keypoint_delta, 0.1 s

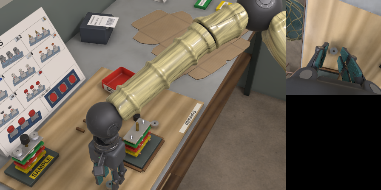R -98 922 666, 0 100 0, -88 0 48, 38. Camera 1774, -1 68 74, 100 1 0

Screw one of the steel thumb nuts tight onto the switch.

R499504500
